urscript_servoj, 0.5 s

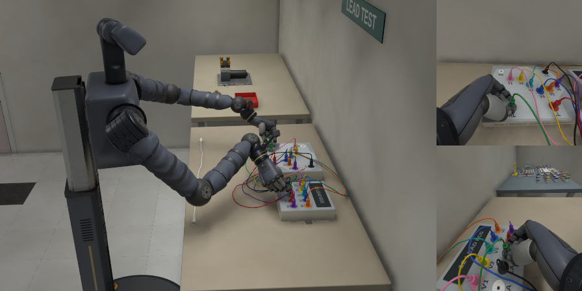R joints 37 -1 -41 77 -33 -112 141, 619 -146 72, 64 -17 -75, -26 -97 0, 1, tips 15 36 124, 17 57 125, 7 45 63, -10 43 56, -22 42 51. L joints 53 48 -62 76 85 -35 32, 663 233 75, 4 -63 -78, -100 -9 3, 1, tips 14 -36 124, 16 -58 126, 6 -44 65, -10 -42 58, -22 -41 52. Torso joints 694. Base. Camera 86 -1652 1008, 16 89 -43, 98 -19 -2
servoj([0.6437, -0.0208, -0.7080, 1.3471, -0.5752, -1.9494, 2.4681]) # right
rq_move(253) # right
set_thumb([0.015, 0.036, 0.124]) # right
set_index([0.017, 0.057, 0.125]) # right
set_middle([0.007, 0.045, 0.063]) # right
set_ring([-0.010, 0.043, 0.056]) # right
set_little([-0.022, 0.042, 0.051]) # right
servoj([0.9240, 0.8415, -1.0740, 1.3217, 1.4766, -0.6115, 0.5577]) # left
rq_move(253) # left
set_thumb([0.014, -0.036, 0.124]) # left
set_index([0.016, -0.058, 0.126]) # left
set_middle([0.006, -0.044, 0.065]) # left
set_ring([-0.010, -0.042, 0.058]) # left
set_little([-0.022, -0.041, 0.052]) # left
set_torso([0.694])
set_base([0.000, 0.000, 0.0000])

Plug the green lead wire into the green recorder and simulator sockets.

servoj([0.6377, -0.0238, -0.7075, 1.3282, -0.5742, -1.9339, 2.4792]) # right
rq_move(255) # right
set_thumb([0.017, 0.053, 0.118]) # right
set_index([0.019, 0.041, 0.118]) # right
servoj([0.9147, 0.8323, -1.0730, 1.3038, 1.4849, -0.6062, 0.5388]) # left
rq_move(255) # left
set_thumb([0.015, -0.052, 0.118]) # left
set_index([0.018, -0.042, 0.120]) # left
set_middle([0.006, -0.045, 0.063]) # left
set_ring([-0.010, -0.043, 0.056]) # left
set_little([-0.022, -0.042, 0.051]) # left
set_base([0.000, 0.000, 0.0003])
